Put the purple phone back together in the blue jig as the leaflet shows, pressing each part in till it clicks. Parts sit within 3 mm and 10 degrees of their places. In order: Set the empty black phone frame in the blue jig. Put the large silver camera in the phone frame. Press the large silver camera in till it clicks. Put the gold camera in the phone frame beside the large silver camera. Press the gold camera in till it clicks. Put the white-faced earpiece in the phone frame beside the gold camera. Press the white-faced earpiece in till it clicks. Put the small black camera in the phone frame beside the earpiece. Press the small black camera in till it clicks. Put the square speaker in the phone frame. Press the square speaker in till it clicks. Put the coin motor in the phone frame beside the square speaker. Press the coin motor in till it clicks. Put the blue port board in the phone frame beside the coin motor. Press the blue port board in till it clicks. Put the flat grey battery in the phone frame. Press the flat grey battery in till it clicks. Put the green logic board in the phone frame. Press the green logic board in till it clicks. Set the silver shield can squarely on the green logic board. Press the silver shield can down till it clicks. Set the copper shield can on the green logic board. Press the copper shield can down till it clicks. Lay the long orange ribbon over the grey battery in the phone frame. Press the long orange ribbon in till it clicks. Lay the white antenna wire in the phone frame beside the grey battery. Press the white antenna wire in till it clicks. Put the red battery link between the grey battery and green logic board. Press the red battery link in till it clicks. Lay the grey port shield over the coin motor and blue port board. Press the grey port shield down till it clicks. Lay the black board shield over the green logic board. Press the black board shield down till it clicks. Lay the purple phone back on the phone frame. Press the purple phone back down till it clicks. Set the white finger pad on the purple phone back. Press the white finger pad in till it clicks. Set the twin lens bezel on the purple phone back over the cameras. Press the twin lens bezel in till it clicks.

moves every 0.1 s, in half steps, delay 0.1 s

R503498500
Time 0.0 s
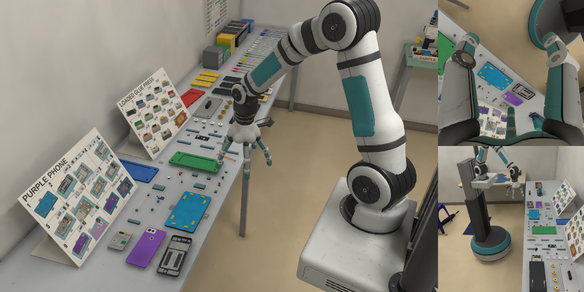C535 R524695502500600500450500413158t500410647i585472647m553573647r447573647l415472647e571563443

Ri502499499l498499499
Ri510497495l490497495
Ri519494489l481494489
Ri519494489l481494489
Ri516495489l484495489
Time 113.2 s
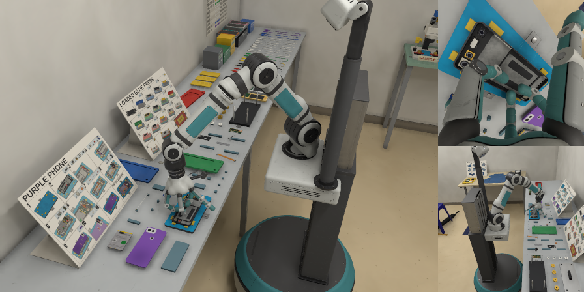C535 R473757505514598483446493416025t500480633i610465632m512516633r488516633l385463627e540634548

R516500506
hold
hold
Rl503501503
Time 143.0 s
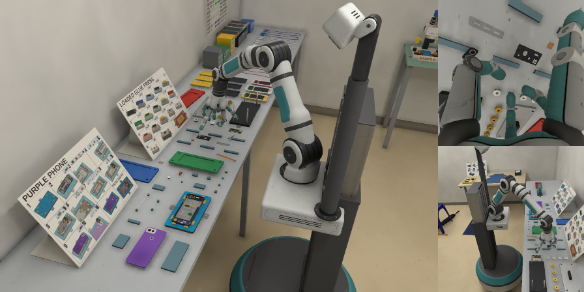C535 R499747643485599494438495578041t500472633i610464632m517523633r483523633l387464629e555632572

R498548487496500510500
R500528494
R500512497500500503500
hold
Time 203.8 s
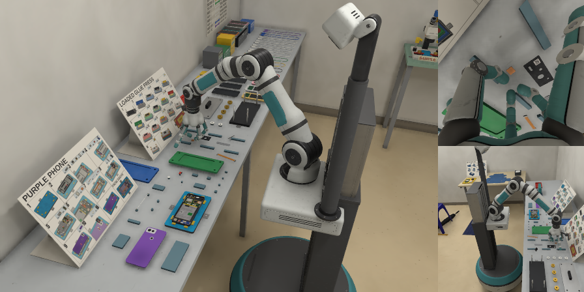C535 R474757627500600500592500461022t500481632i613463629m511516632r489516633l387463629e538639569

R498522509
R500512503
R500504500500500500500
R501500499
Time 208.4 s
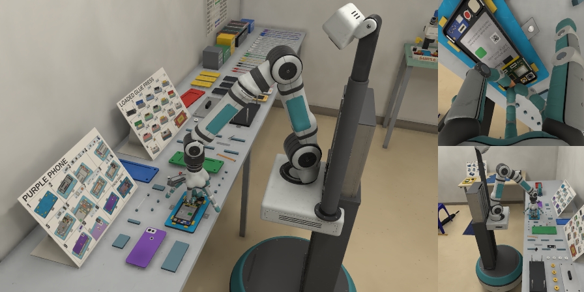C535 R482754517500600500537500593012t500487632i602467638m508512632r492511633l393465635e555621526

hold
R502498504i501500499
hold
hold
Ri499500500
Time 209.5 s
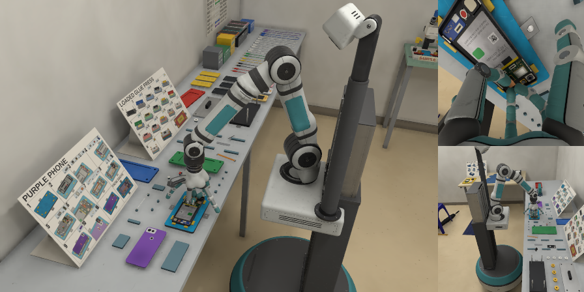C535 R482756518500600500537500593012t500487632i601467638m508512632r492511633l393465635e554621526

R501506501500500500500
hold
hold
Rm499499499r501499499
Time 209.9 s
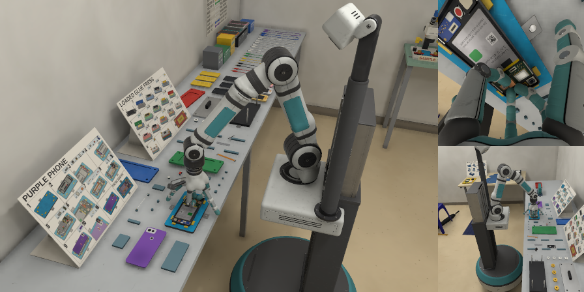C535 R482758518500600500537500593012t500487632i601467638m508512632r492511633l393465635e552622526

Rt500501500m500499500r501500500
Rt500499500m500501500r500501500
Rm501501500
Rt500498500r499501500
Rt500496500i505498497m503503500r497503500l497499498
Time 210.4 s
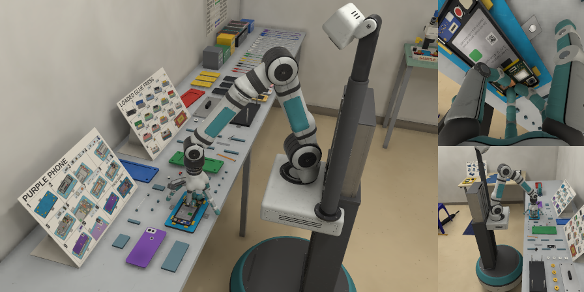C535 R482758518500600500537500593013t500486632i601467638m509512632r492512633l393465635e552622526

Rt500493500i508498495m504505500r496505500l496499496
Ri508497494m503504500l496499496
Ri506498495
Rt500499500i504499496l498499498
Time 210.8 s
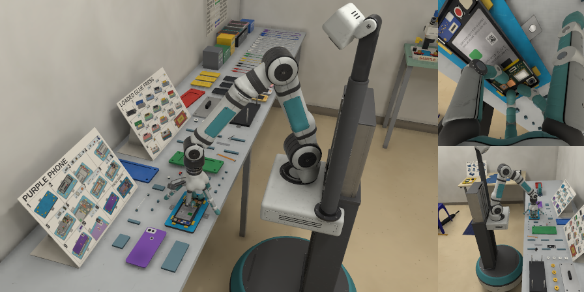C535 R482758518500600500537500593024t500479632i609465633m512516632r489516632l393465635e552622526

hold
Ri504499496m501501501
Ri502499498
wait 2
R501494501i504499496m501502501
R501490501
R501486501m500501500
R501484501i503499497
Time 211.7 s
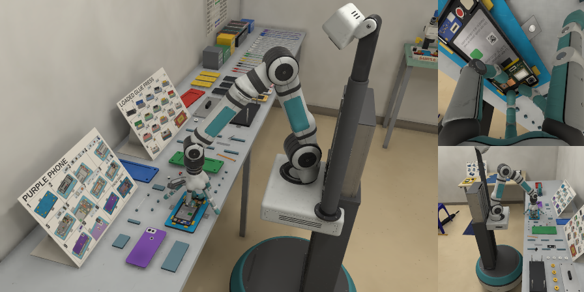C535 R482757518500600500537500593026t500479632i610464632m513518633r488517633l394465635e553621526

R501488501m500499500
hold
R503498500m500499500
hold
hold
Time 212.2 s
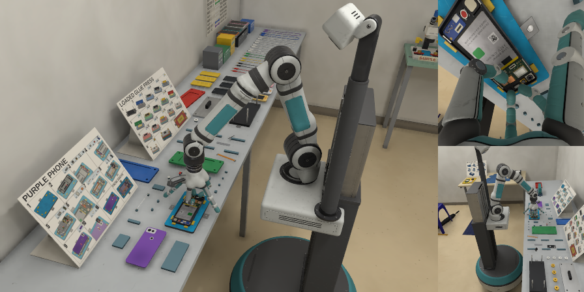C535 R482755517500600500537500593026t500479632i610464632m513517633r488517633l394465635e554621526

hold
R503490506t500497500m502503500r498503500
R506482511t500496500r497503500
R508490521504500498500
R511504526508500497500
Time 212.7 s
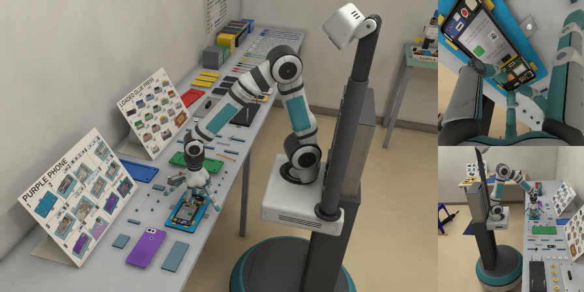C535 R483753518500600500537500593030t500477633i610464632m514519633r487519633l394465635e556620527

R510516522508500497500
R508522515506500497500
R505526507
R503526503
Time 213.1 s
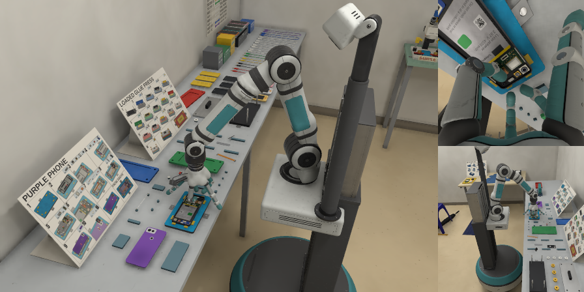C535 R484756523503600505537494593034t500475632i610464632m515520633r485520633l394465635e554621527

R501524501
R502526504
R503522506t500497506
R503516506
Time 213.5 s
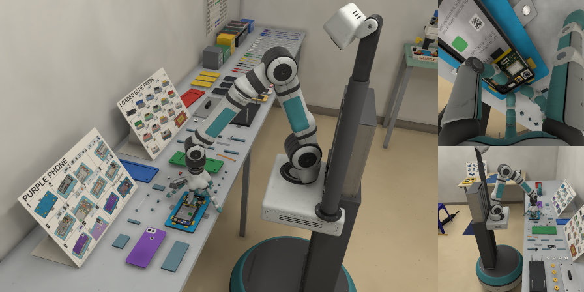C535 R484759522502600505537495593032t500478627i610464632m515520633r486519631l394465635e551622527

R505496507t500496508r500501502
R505474507t500495509i504499496
R502476504t500495507
Rt500499501i503499497
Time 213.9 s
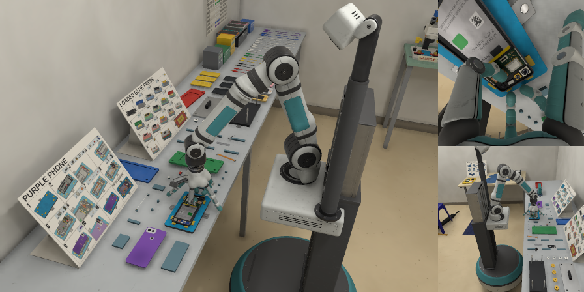C535 R485757523503600505537495593034t500474634i610464632m515520633r485520633l394465635e553621527

R501496501t500502498
Rt500502497
R503494503501498501500t500505498m499498500r501498500l493498494
R505476507499490501500t500507499m497496500r503496500
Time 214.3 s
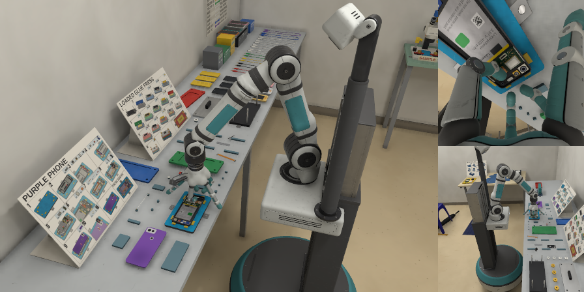C535 R484756523503600505537494593034t500474634i610464632m515520633r485520633l394465635e554621527

R506458517496476502500t500506499r503496500
R511452532493454502500t500505499m496496499r503496499l497499497
R516458545493436502500t500502498m498498498
R518470552494426500500t500501500m499499500r501499500
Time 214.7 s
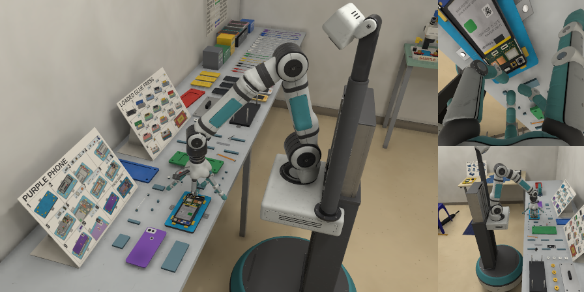C535 R485749527501600503518497598024t500481633i610464632m512516633r488517633l388464630e562619529

R519482553497420500500t500501499m499499499r501499499
R520490556499418499500t500506496i500500499m497495497r503495496l501500501
R520496556500416500500t500501500i503499497m500499500r501499500l498499498
R520498556500416500500t500503499i502499498m499498499r502498499l499500499
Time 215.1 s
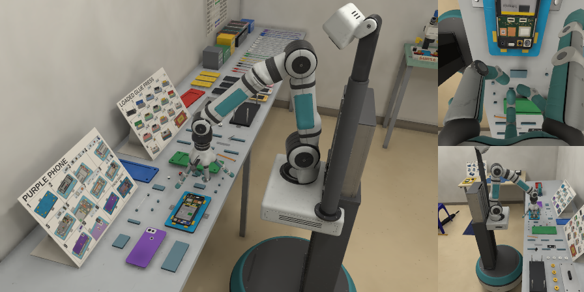C535 R489744538500600500461500592019t500483631i610464632m510514632r490515632l389464631e568617531

R520498556500416500500t500497503m501502502r499501502l498499498
R520500556499418501500i504499496
R518500552496424504500l498499498
R516500547495430506500i504499496
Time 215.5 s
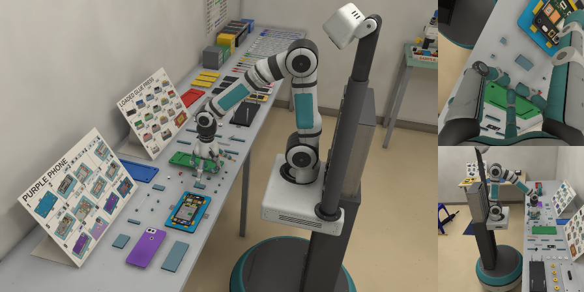C535 R493744550499600498414500551017t500484632i610464632m510514632r490513632l389464631e570617532

R516502545490434508500i502499497l499500499
R515506540485442508500
R513510536481450509500
R508518527482462508500i502499498
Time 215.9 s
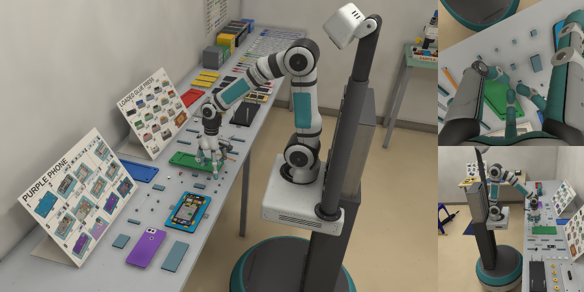C535 R496745560496599489400497505019t500483633i609465632m510514632r490514632l388463630e570617535

R506524517486476503500i502499498
R503518508493488502500l498499498
Ri504499496
hold
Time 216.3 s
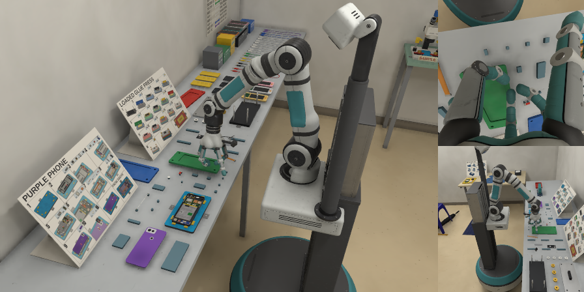C535 R497749563496597478401493486019t500483633i608465633m510514632r490514632l389464631e564619540

Ri503499498l499500499
R504498501
R516500501510500498500i504499496
R528502502517500496500
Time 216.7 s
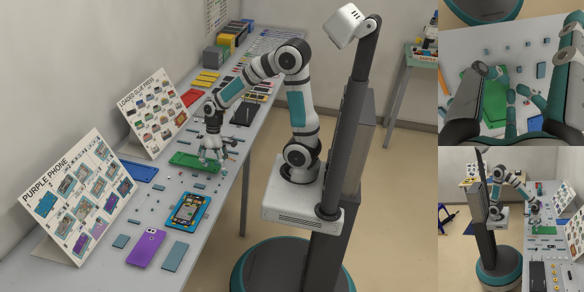C535 R497749563496597478401493485019t500483633i610464632m510514632r490514632l388463630e564619540

R541508502510500498500
R548518506497500500500l498499498
R540526507490500502500
R524530506487500502500
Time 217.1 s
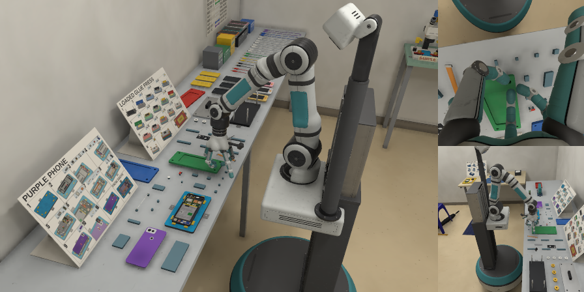C535 R505751564497599484401495485019t500483633i612464629m510514632r490514632l389464631e569618538

R511524502l499500499
R506514500497500500500
Rl499500499
hold
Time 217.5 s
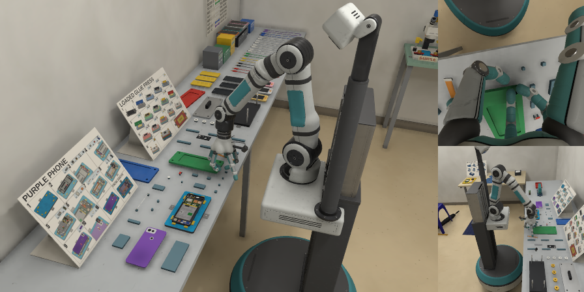C535 R508756565496597478401493485019t500483633i613464629m510514632r490514632l387463629e566618541

hold
R490502508
R481502515
R469502526
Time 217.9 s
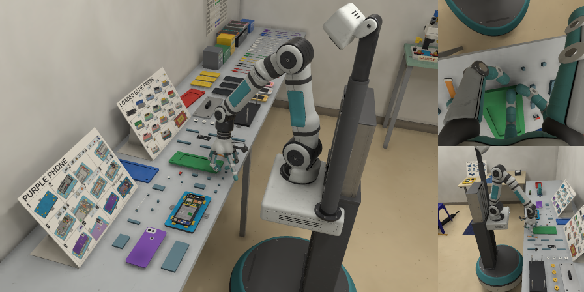C535 R508756565496598479401493485019t500483633i613464629m510514632r490514632l387463629e565619541

R463502531
R467502527
R477502519
R488500510
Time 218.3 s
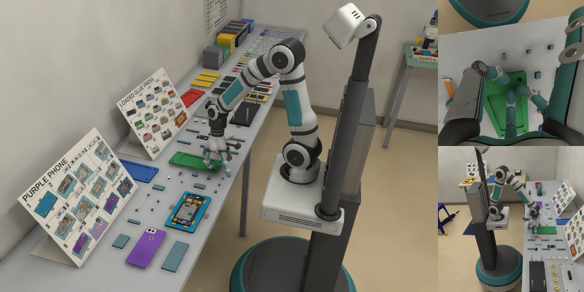C535 R501757571497598479401494485019t500483633i613464629m510514632r490514632l386462628e560621545

R496500504l500501500
hold
hold
R501490499l501501500
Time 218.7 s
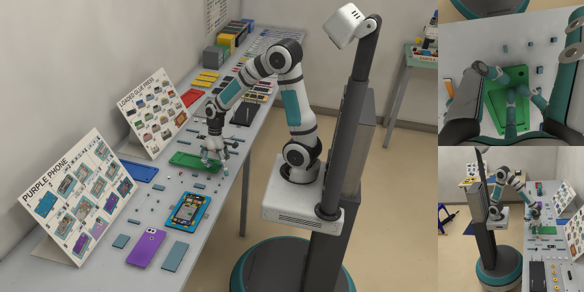C535 R499757572497598479401493485019t500483633i613464629m510514632r490514632l387463628e558621546

R500478500499498501500l501501501
R499464507508494500500l499500498
R499456518518486498500
R499462543527468497500
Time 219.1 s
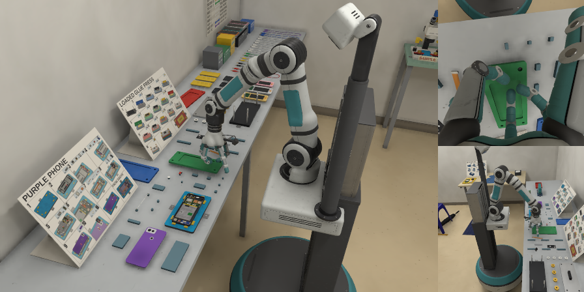C535 R499751573497599483402494482019t500483633i613464629m510514632r490514632l390465632e561620544

R499474567530450500500l496499496
R497486589520434502500
R498494603507426501500
R498502601503430500500
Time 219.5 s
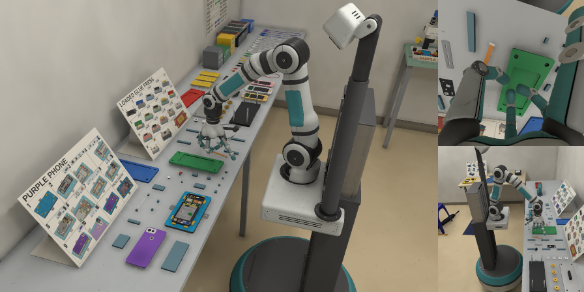C535 R498746590500600499418499443019t500483633i613464629m510514632r490514632l390465632e563619543

R498506585503440500500
R500516557500460500500l496498496
R500526530500478500500
R501520511
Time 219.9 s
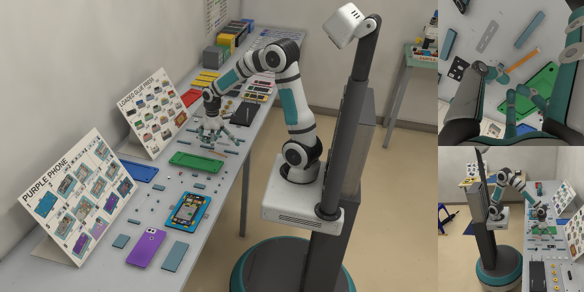C535 R497749606500600499445499417019t500483633i613464629m510514632r490514632l390464632e557623552

R501508501
R501500499501500501500
hold
R501498499
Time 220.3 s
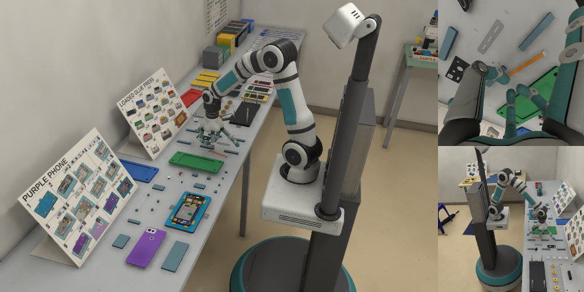C535 R497751606500600500447500415019t500483633i613464629m510514632r490514632l388464630e555624554

R514506491
R526518480
R529532477
R526542480
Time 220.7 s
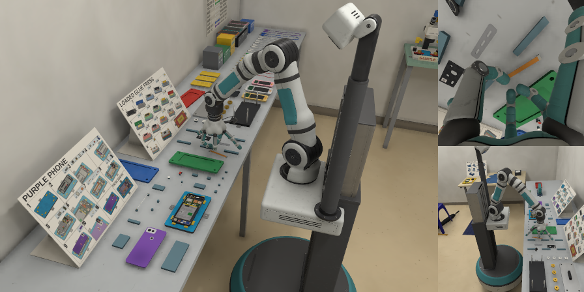C535 R500754604500600500447500415019t500483633i613464629m510514632r490514632l388463630e556623553

R519540485
R511530491
R506516497
hold
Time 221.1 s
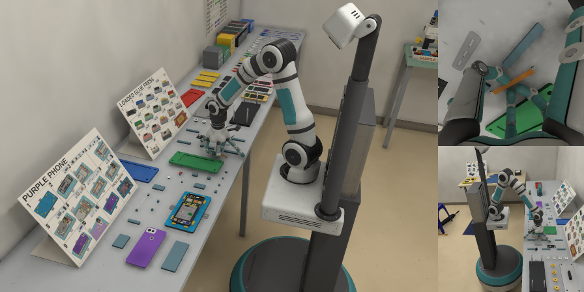C535 R504762601500600500447500415019t500483633i613464629m510514632r490514632l388463630e555624554

hold
hold
R500496500
hold
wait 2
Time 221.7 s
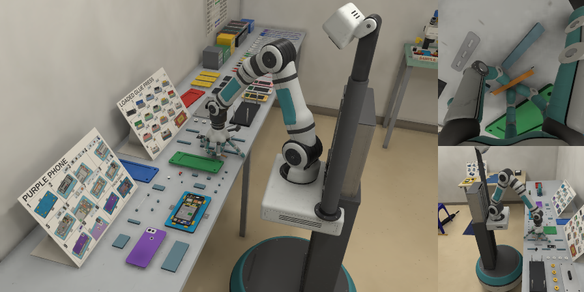C535 R504762601500600500447500415019t500483633i613464629m510514632r490514632l388463630e555624555

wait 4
Rt500504500m498497500r502498500l499500499
Rt500505500m497496500r503497500
Rt500505500r503496500
Rt500505500m497496500r503496500
Rt500501500m500499500r500499500
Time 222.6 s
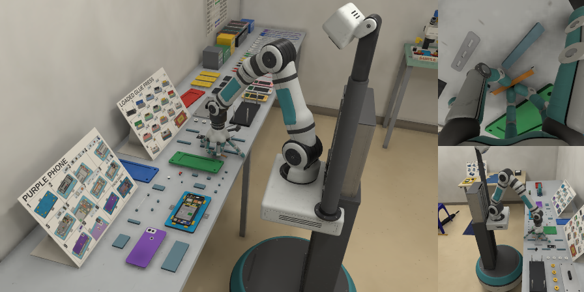C535 R504762601500600500447500415010t500487633i613464629m508511633r492511632l389464631e555624555

Rt500502499i497501503m499498499r501499499l500499500
Rt500501500i500499500m499499500r501499500l498499498
Rt500501499i500500501m499499499l499499498
Rt500502499i497501502m499499499r501499499l501501500
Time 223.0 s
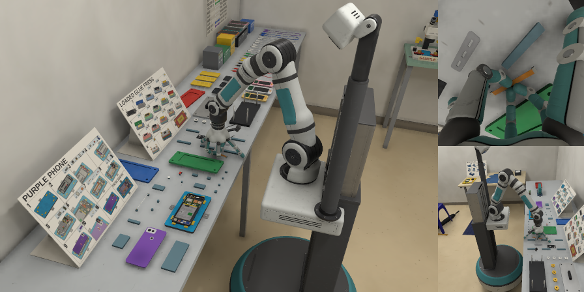C535 R504762601500600500447500415007t500490632i612464630m507509633r493510632l388463630e555624555

Rr501499499l503501502
Rl504502504
Ri500500499l502501502
Ri501500499l503501503
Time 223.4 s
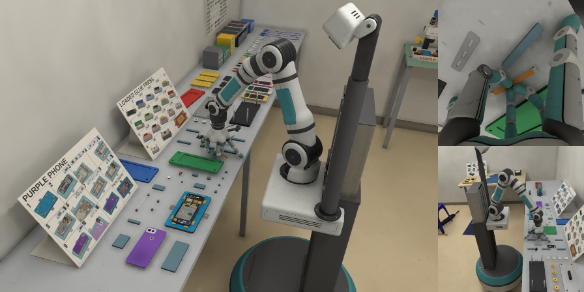C535 R504762601500600500447500415006t500490632i606466635m507509632r493509632l391465632e555624555

Rl505502504
R501500499
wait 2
R503498500
hold
R501496499
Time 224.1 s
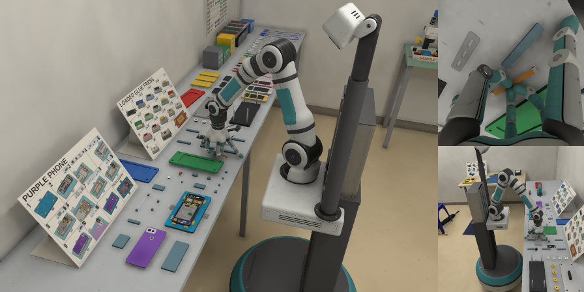C535 R504762601500600500447500415006t500490632i605466636m507509632r493509632l395466635e555624554

R501494499
R500488500
R501480499500498500500
R498468487500492500500
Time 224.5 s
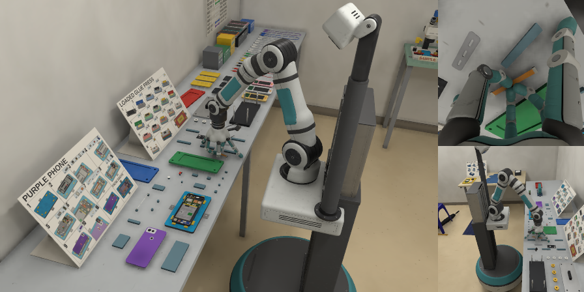C535 R504761601500600500447500415006t500490632i604467637m507509632r493509632l396467637e555624554

R493460469500484500500
R484454437500468500500
R476456408500452500500
R471468387500442500500
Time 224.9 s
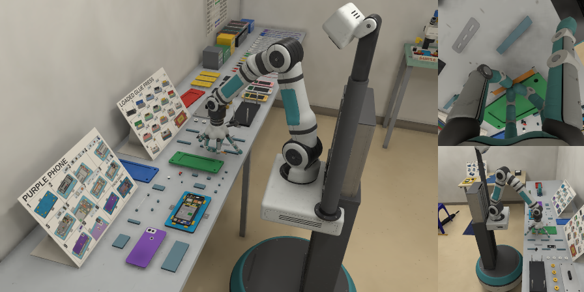C535 R502753594500600500459500409006t500490632i604467637m507509632r493509632l396467637e560621547

R467480376499436501500
R466488371497432500500
R466494371497432500500
R466498371497432500500
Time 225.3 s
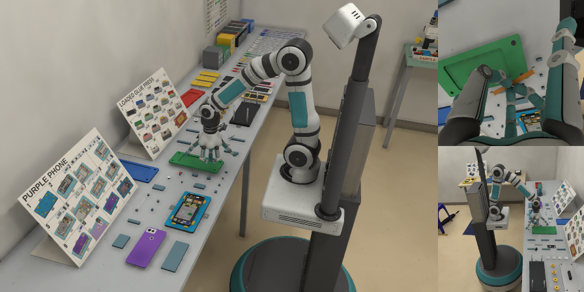C535 R495748567500600501505501400006t500490632i604467637m507509632r493509632l396467637e566618537

R467500370497432500500
R466500371497432500500
R466500371499432501500
R464504370499434501500
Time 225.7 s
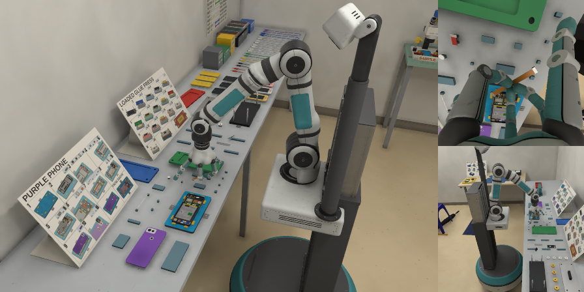C535 R488747539501600501553500415006t500490632i604467637m507509632r493509632l396467637e564618531

R464506373497434500500
R469512385497440500500
R473518402497448500500
R481526432497464500500
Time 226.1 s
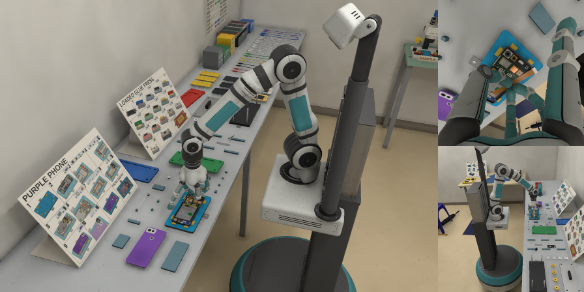C535 R480749512500600501587500450006t500490632i604467637m507509632r493509632l396467637e557620525

R490530461497478500500
R497518486
R500506497499498501500
hold
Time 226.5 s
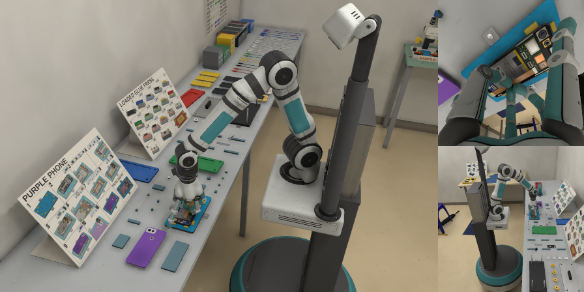C535 R478754501501600500595499467006t500490632i604467637m507509632r493509632l396467637e550623521

hold
R500508500
R500518500
R500518500
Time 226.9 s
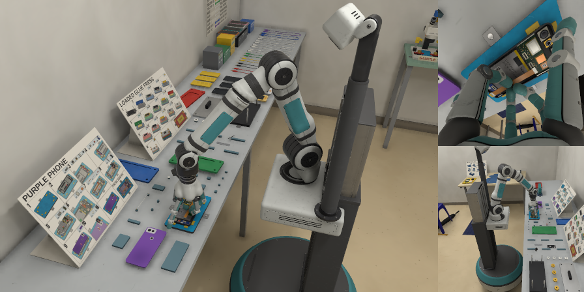C535 R477755501500600500595500467006t500490632i604467637m507509632r493509632l396467637e549623521

R501514499
hold
hold
hold
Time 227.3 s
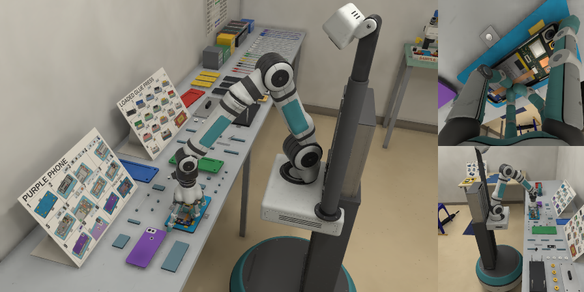C535 R477758501500600501594500467006t500490632i606466636m507509632r493509632l396467637e547624520

hold
Rt500499500m499500500r500500499l498499499
Rt500496500i505498496m501502500r499502500l494498495
Rt500494500i505498495m502504500r498504500l492497493
Rt500494501l495498495
Ri504498496m502503501r498503501l493498494
